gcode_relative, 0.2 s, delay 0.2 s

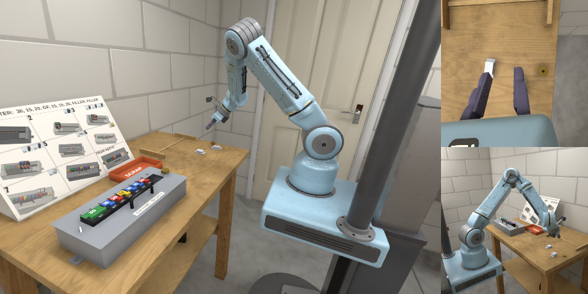R 553 -191 1024, 62 13 -77, 21 -98 0, 34. Camera 104 747 1325, 35 -86 -37, -91 -40 6

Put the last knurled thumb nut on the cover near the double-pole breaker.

G91 G1 X2.4 Y-24.8 Z-25.2 A-0.4 B0.5 C0.2 S34.4
